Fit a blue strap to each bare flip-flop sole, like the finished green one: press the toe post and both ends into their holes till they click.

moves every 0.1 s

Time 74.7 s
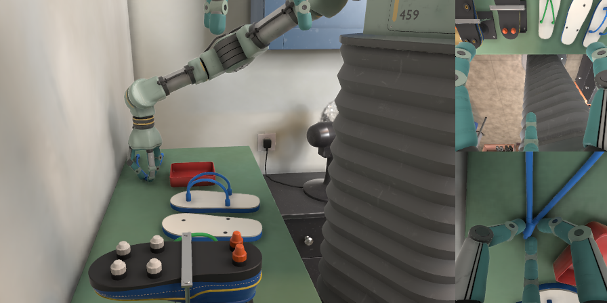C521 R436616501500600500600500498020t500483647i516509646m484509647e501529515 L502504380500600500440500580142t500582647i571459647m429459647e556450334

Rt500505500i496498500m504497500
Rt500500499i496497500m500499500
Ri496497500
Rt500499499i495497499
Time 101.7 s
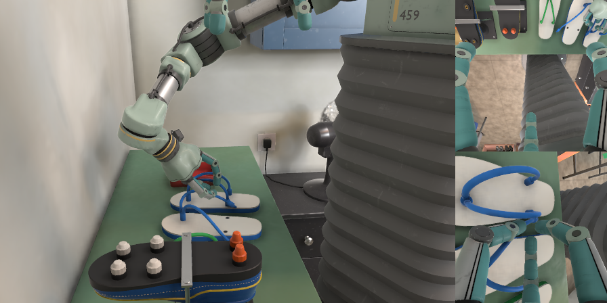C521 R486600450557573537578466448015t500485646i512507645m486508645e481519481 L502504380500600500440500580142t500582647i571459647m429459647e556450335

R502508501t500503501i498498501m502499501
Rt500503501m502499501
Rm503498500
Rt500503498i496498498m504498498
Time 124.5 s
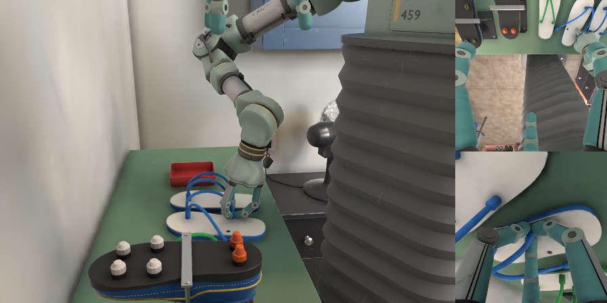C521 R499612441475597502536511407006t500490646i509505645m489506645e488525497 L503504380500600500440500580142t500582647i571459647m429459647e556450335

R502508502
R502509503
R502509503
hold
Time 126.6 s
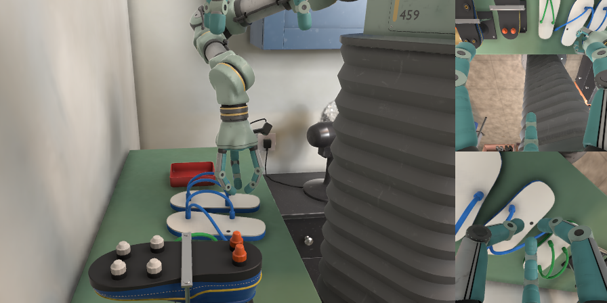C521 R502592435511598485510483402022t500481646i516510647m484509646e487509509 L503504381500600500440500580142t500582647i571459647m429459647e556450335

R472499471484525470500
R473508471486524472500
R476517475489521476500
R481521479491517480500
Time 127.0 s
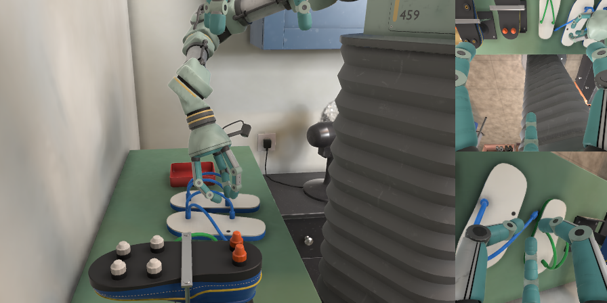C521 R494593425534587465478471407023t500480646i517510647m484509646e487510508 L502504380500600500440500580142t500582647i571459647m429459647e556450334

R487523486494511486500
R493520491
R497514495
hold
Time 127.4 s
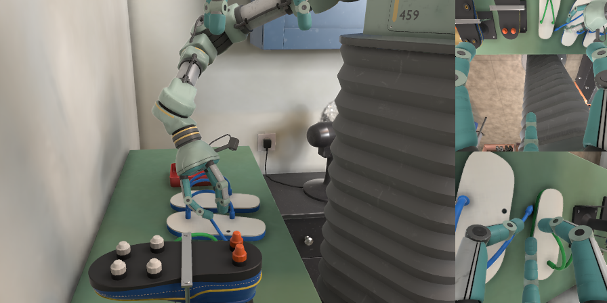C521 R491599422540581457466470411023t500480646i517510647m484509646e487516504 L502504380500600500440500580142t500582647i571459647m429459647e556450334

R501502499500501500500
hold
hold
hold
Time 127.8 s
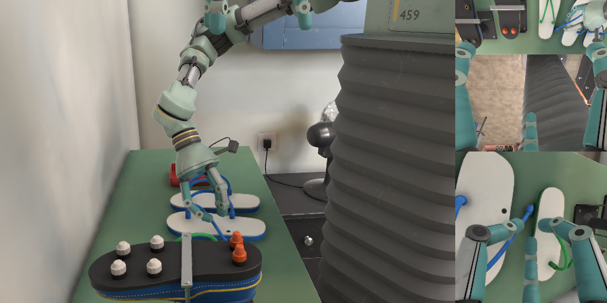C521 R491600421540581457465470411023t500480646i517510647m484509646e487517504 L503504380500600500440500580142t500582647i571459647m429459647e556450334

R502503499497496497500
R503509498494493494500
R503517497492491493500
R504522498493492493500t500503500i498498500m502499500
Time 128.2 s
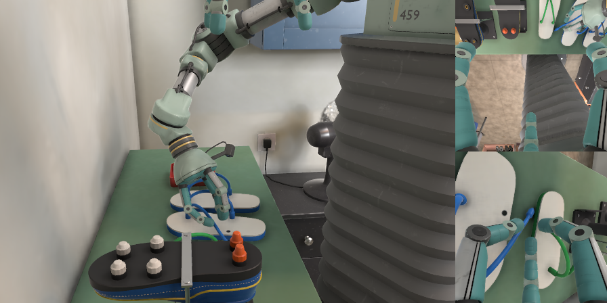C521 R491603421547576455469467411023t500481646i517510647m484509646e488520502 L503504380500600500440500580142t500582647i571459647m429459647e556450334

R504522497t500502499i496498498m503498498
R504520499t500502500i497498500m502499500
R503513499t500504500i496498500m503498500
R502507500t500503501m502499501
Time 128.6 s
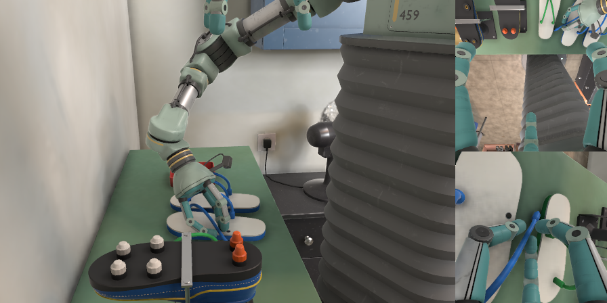C521 R492609420551573455471466411016t500483646i513508646m486508646e489526498 L502504380500600500440500580142t500582647i571459647m429459647e556450334

Rt500504501i497498501m503498501
Rt500501499i498499499m502499499
Rt500505498i493496497m506497497
R501498500500500500500t500502499i498499499m502499499
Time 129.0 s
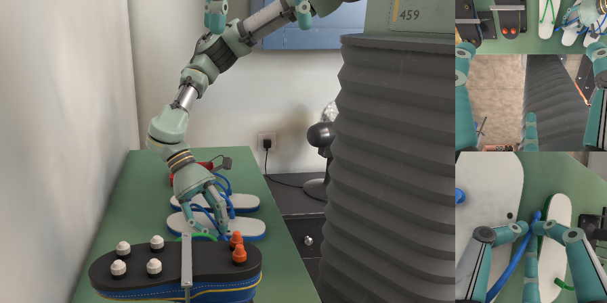C521 R492610420551573455471466411008t500487646i510506646m489506645e490526498 L503504380500600500440500580142t500582647i571459647m429459647e556450334

R501496500499499499500t500504499i495497498m505497498
R501493500498498498500t500507497i493496496m509495496
R500488500497495497500i492495495m510494495e496497494
R499483501496492495500t500507497i492495495
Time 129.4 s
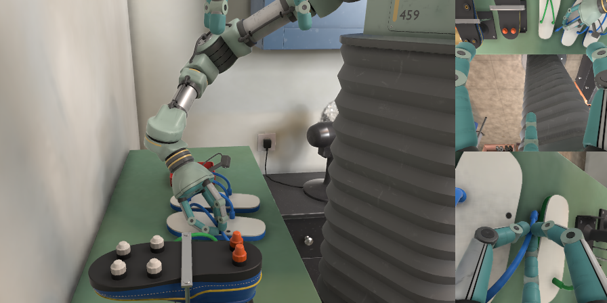C521 R492609421553572455472465411004t500489645i507504645m491506645e490526498 L503504380500600500440500580142t500582647i571459647m429459647e556450334

R499479503495487494500
R499478504496482494500
R502481507497475496500
R504484509499470498500
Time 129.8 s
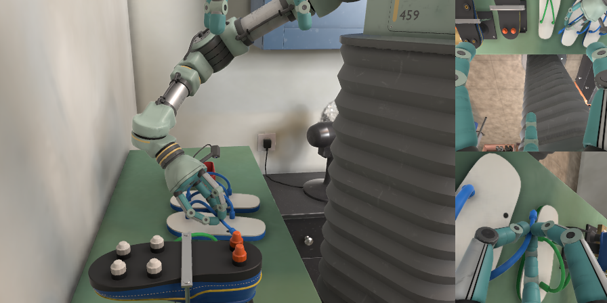C521 R492602422566566464487462408004t500489646i507504645m491506646e487525494 L502504380500600500440500580142t500582647i571459647m429459647e556450334

R508490513500465499500
R510495514500463500500
R512499515501463501500
R512502513501467502500
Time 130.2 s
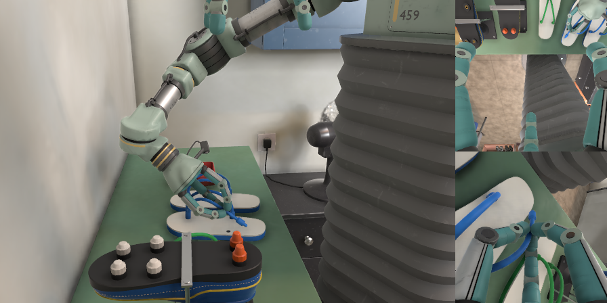C521 R494601427574566490522462410004t500489646i507504645m491506646e485525484 L502504380500600500440500580142t500582647i571459647m429459647e556450334

R510504510501474504500i493496496
R507507505500481505500
R503508502500489506500
R500508499500494507500m508495495
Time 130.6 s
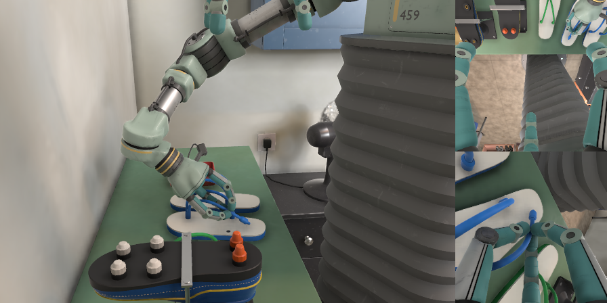C521 R496604429572570505541464416004t500489646i507504645m491506646e484526479 L503504380500600500440500580142t500582647i571459647m429459647e556450335

R498506498500499506500t500506497
R497503497500501505500
R497501498500502503500
Rt500507497m509494495
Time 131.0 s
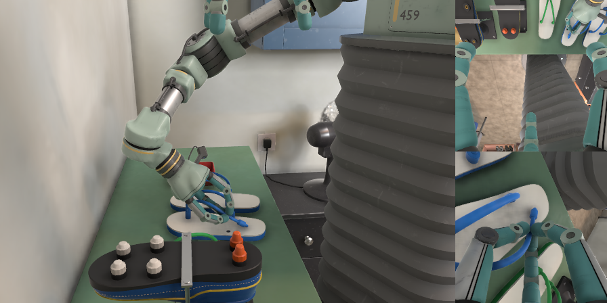C521 R495605429568573505543466416004t500489646i507504645m491506645e484526479 L503504380500600500440500580142t500582647i571459647m429459647e556450335

R500499499
hold
hold
Rt500506497m508495495
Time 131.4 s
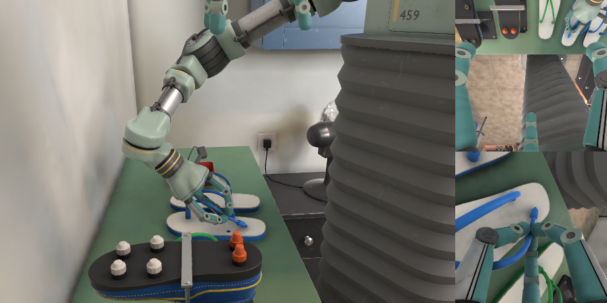C521 R494605429568573505542466416004t500490646i507505645m491506646e484526479 L503504380500600500440500580142t500582647i571459647m429459647e556450335

Ri494496497m508495496
Rt500505498m507495496
Rt500501499i498499499m503497498
Rt500496500i505502500m498501500
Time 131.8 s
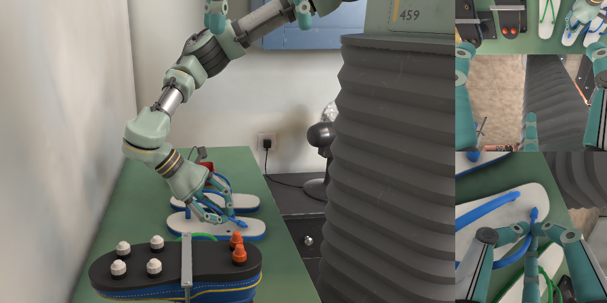C521 R494605428568573505542466416005t500489646i507505645m490506646e484526479 L503504380500600500440500580142t500582647i571459647m429459647e556450335

Rt500493501i508504502m495503501
Rt500494501i508505502m494503501
Ri505503501m496502501
Rt500499500
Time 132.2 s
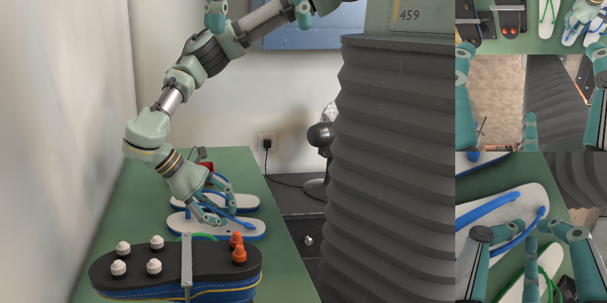C521 R494605428568573505542466416019t500482647i515509647m485509647e484526479 L502504380500600500440500580142t500582647i571459647m429459647e556450335

hold
R503499500500499501500
R507502500499496502500
R512504500499493504500
R516507501499491505500e500501497
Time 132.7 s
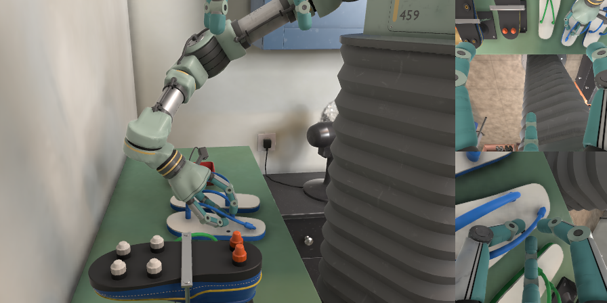C521 R495606429567574505544466417019t500483647i515509646m485509647e484526479 L502504380500600500440500580142t500582647i571459647m429459647e556450335

R517507500499491505500
R512504500500493504500
hold
hold
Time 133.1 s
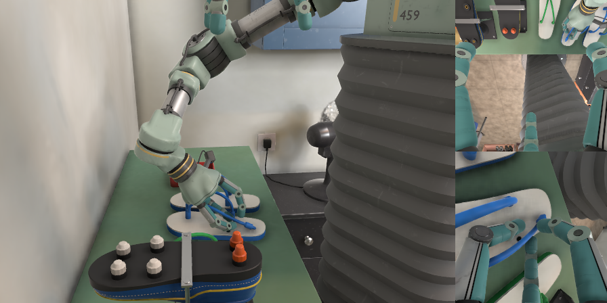C521 R499608429563577511553468422019t500483647i515509646m485509647e484526479 L503504380500600500440500580142t500582647i571459647m429459647e556450335

R502499500
hold
hold
hold
R507495499500507497500
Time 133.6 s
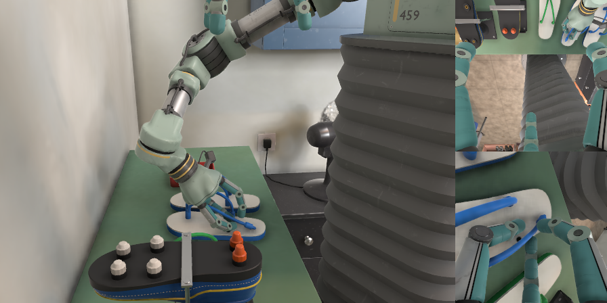C521 R499608429563577511554468422019t500483647i515509646m485509647e484526479 L502504380500600500440500580142t500582647i571459647m429459647e556450335

R513493498501514494500
R519499498501515494500
R521506499500511496500
R519512500
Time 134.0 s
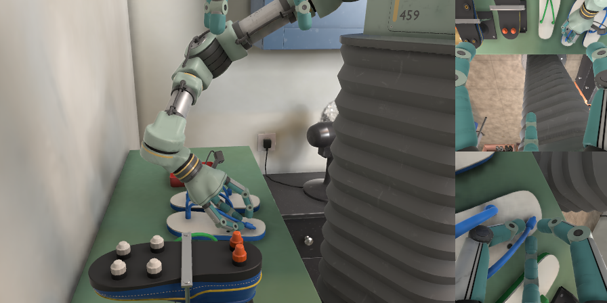C521 R504609428568574503541466415019t500483647i515509646m485509647e485527482 L503504380500600500440500580142t500582647i571459647m429459647e556450335

R515512500
R509508500
hold
hold
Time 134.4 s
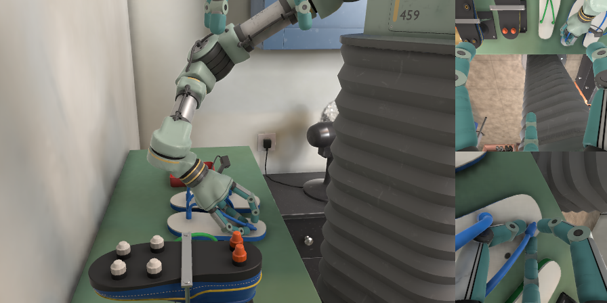C521 R507611428568573502540466415018t500484646i515509646m485509647e487529483 L503504380500600500440500580142t500582647i571459647m429459647e556450335

Rt500502501i497498500m504498500
Rt500503501i496498500m504497500
Rt500503501i496498500m504497500
Rt500499500i496497500m501499499
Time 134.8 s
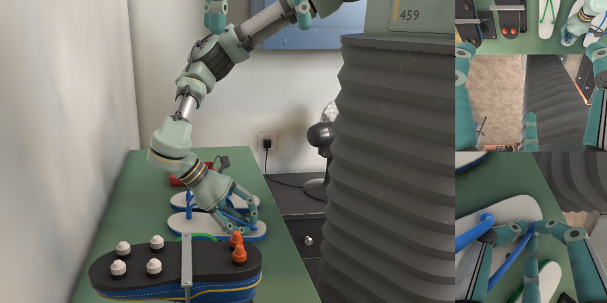C521 R507611428568574502540466415012t500487647i512507647m488508647e487529483 L502504380500600500440500580142t500582647i571459647m429459647e556450335

R503500499i496497500m500499499
Ri496497500
Rt500503499i496498498m505497498
Rt500510496i488494492m514492492
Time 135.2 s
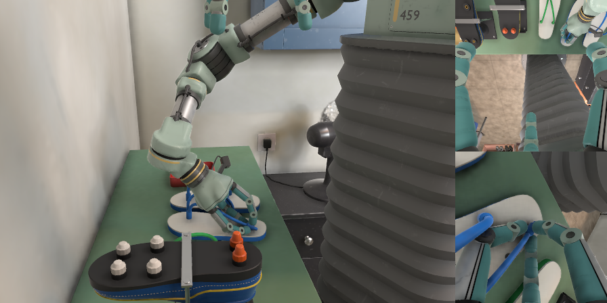C521 R507611428568574502540466415010t500486646i509505647m488507647e487529483 L503504380500600500440500580142t500582647i571459647m429459647e556450335

Rt500517491i480489485m522487485
R502500500500500500500t500518490i478488484m524486483
Ri479488484
hold
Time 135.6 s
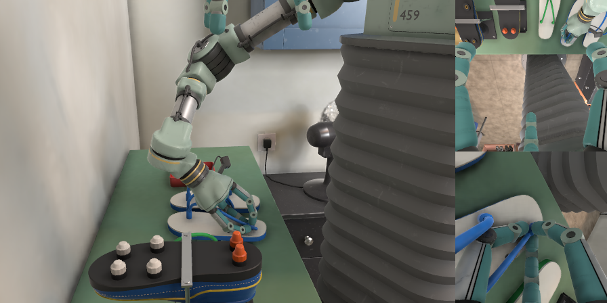C521 R507611428568573502540466415007t500488645i509504646m490507646e487529483 L503504380500600500440500580142t500582647i571459647m429459647e556450335

Rm522486484
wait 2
R498496498500502503500
R495493497501505507500
R492489496501509514500
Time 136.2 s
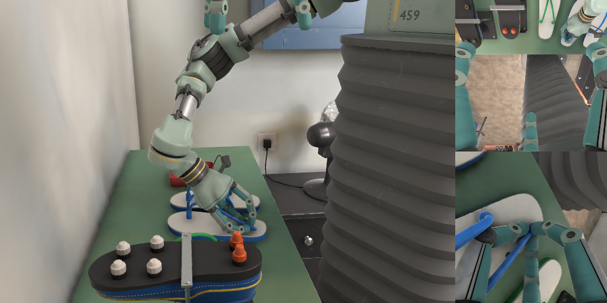C521 R506611428566575501539467414007t500488645i508504645m490507646e487529483 L502504380500600500440500580142t500582647i571459647m429459647e556450335

R490486496502513521500t500515492i481490487m519488487
R491485497504516528500t500512494i485492490m515490490
R492486497506517533500
R494488496508518537500
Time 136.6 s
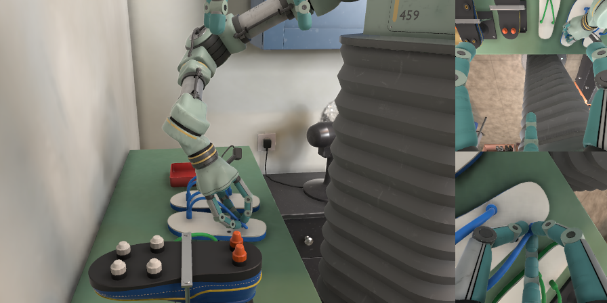C521 R502608427542591496532481407007t500487646i508504646m490507646e485523491 L503504380500600500440500580142t500582647i571459647m429459647e556450335

R495489495509518539500m516490490
R496492495511518539500
R496493494513517539500
R497495494514517538500t500514493i483491488m518488488
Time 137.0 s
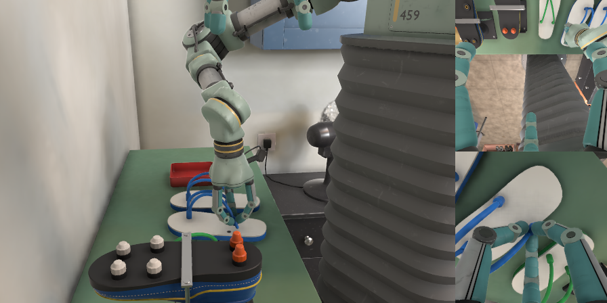C521 R500606426503600504519503402007t500487646i508504646m490507646e483521489 L503504380500600500440500580142t500582647i571459647m429459647e556450335

R497496494515516536500t500516492i481489486m520487486
R498497495514514532500t500517490i479488484m522486484
R498498495512511527500t500512494i485492490m516489490
R499498496510508520500m516490490
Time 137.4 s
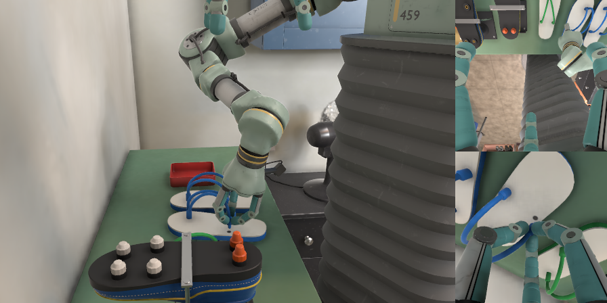C521 R498606425472594519501520402007t500488646i508505646m490507646e483525473 L503504380500600500440500580142t500582647i571459647m429459647e556450335

R498499496507506514500
R498499497504504509500
hold
R501499500501501502500
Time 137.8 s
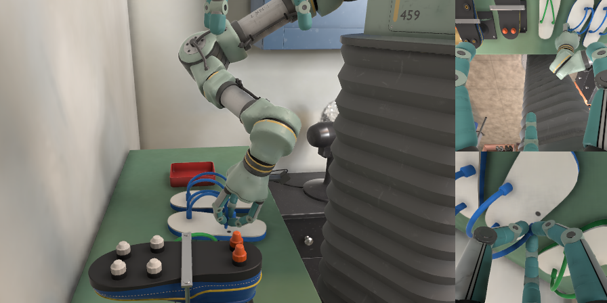C521 R497606424464590525495525403007t500488646i508505646m490507646e484526465 L503504380500600500440500580142t500582647i571459647m429459647e556450335

hold
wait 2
R504499502502500497500
R506500504502500495500
R506503504502500495500
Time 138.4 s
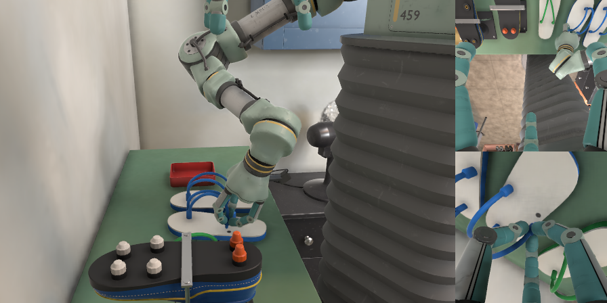C521 R497606425465590526495526404007t500488646i508505646m490507646e484526464 L503504380500600500440500580142t500582647i571459647m429459647e556450335

R505505503
R503506501501500499500
R502506500
R502505500
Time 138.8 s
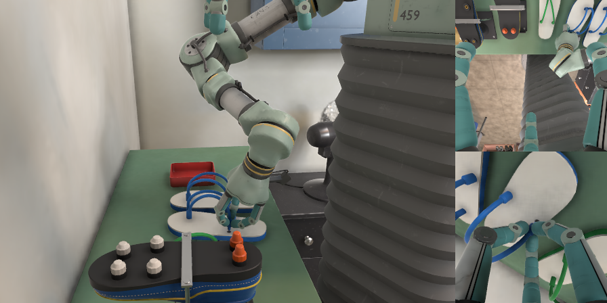C521 R498608426468591527496527404007t500488646i508505646m490507646e484527465 L503504380500600500440500580142t500582647i571459647m429459647e556450335

R502505501
R502505501
R502505501
Rt500513493i484491489m517489489
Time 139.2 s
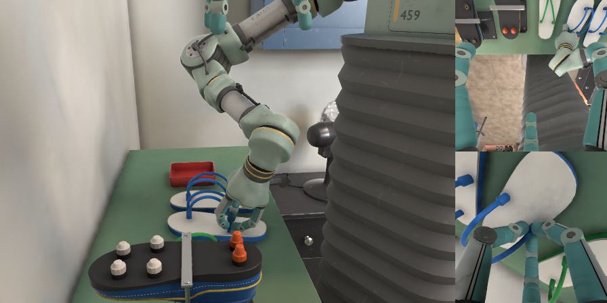C521 R498609426468591527496528404007t500488646i508505646m490507646e485528465 L503504380500600500440500580142t500582647i571459647m429459647e556450335

R501503501t500515492i482490487m520488487
Rt500517491i480489485m522487485
Rt500517490i479488484m523486484
hold
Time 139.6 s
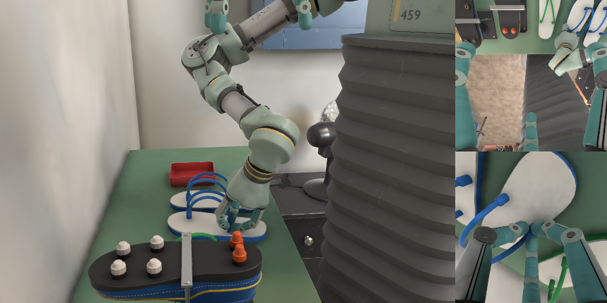C521 R498610426468591527496527404007t500488646i508504645m490507646e485528465 L503504380500600500440500580142t500582647i571459647m429459647e556450335

hold
R501503502t500520488i475486481m526484480
R501505502t500525483i470483473m531481472
R501506502t500526483i469482472m532480472
